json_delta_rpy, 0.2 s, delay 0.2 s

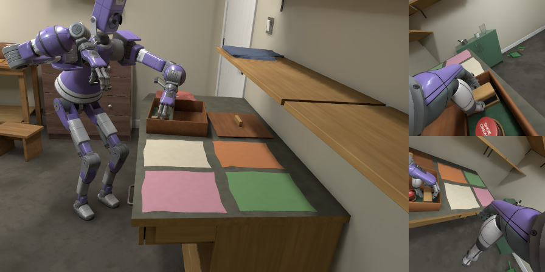R 515 -293 223, 0 0 -100, 100 0 0, 96, tips 15 -12 123, 21 106 124, 4 106 125, -13 107 122. L 642 -56 56, -3 -22 -98, -68 72 -14, 30, tips 15 -24 124, 24 -68 125, 6 -68 125, -10 -43 56. Base. Camera 1690 -1075 585, -56 73 -38, 77 64 9

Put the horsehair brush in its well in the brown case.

{"left": {"position": {"x": 1.2, "y": 0.7, "z": 0.0}, "grip": 0.16}}
